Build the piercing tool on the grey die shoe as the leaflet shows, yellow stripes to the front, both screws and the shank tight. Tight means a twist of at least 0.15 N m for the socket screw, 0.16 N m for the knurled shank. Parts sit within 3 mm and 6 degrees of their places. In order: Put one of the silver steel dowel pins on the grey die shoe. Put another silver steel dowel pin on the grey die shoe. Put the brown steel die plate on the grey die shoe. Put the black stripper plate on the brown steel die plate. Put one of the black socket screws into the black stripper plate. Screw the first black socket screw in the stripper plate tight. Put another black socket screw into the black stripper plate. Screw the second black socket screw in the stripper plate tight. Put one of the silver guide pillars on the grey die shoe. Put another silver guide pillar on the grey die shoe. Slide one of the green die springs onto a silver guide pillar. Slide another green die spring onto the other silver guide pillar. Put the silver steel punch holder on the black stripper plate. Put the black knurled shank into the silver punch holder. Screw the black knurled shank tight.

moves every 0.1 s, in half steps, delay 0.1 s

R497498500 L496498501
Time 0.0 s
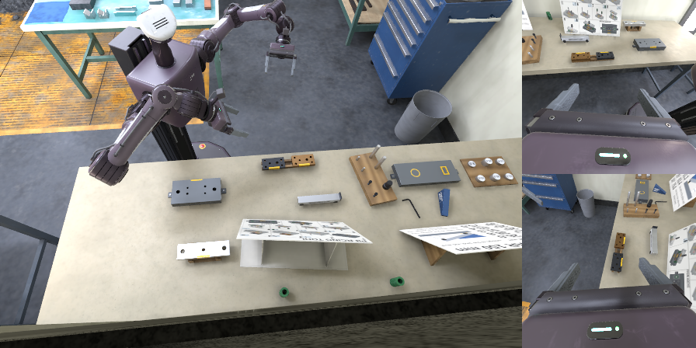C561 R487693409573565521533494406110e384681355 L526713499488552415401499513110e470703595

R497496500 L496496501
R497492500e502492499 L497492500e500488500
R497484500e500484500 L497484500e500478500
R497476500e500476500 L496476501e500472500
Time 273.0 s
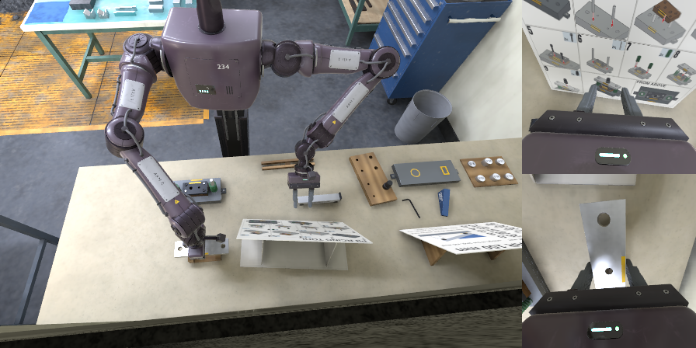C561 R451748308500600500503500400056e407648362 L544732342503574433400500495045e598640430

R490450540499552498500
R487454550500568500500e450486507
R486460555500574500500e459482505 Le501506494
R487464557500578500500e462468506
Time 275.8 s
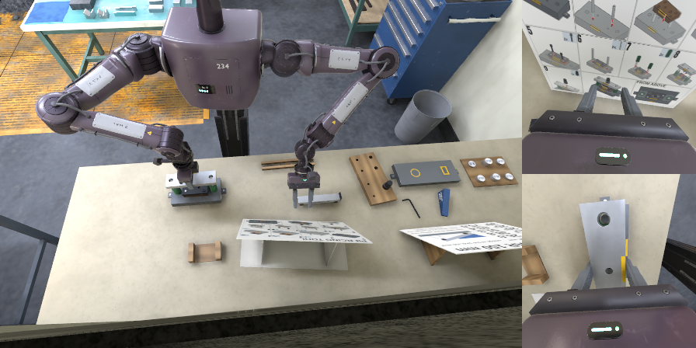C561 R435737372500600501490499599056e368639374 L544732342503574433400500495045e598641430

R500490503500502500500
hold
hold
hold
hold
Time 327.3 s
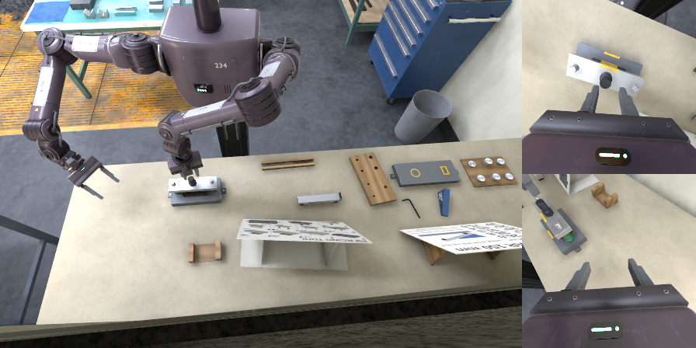C561 R363728357561571464450500414070e337645450 L441724371497600505591501541040e512618362

L588478477523426518540
L588480477521426522528
L581478478517428522500
L569480482513434520500
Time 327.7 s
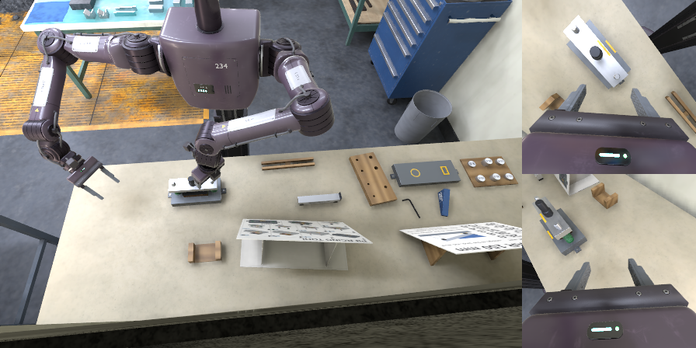C561 R363728356561571464450500414070e337645450 L459720365476596515556501583090e549623364

L555480484509444518500
L539486486506460515500
L527490490504474509500
L514494495501488504500
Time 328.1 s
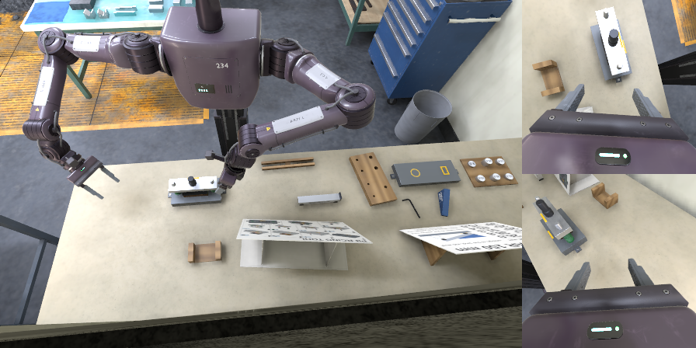C561 R363728357561571464449500414070e337645450 L470716361460591509521500598090e568628374

L504498499
hold
hold
hold
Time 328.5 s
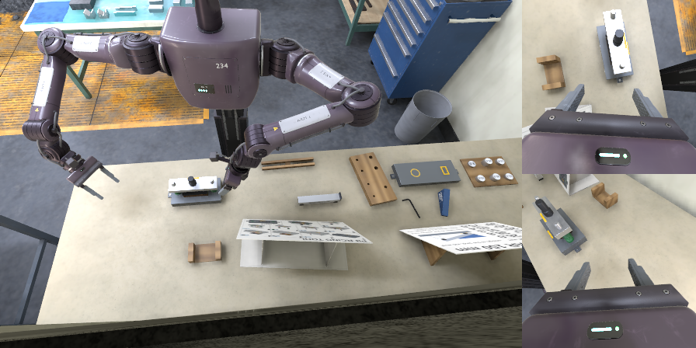C561 R363728357561571464450500414070e337645450 L471716361458591507518500598090e569628375

hold
hold
hold
hold
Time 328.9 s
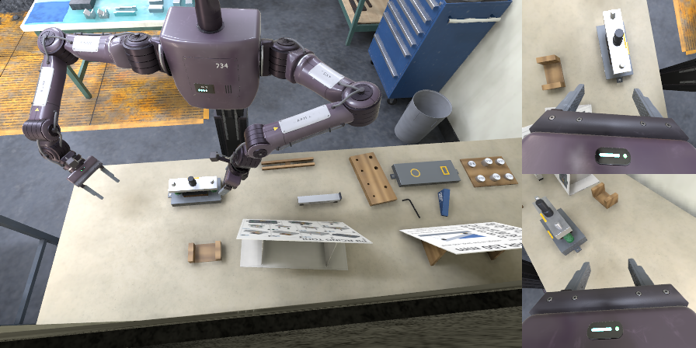C561 R363728357561571464450500414070e337645450 L471716361458591507518500598090e569628375

hold
hold
hold
hold
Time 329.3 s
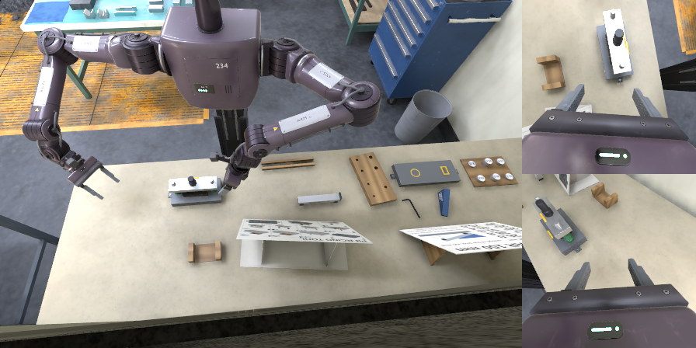C561 R363728357561571464450500414070e337645450 L471716361459591507518500598090e569628375

done
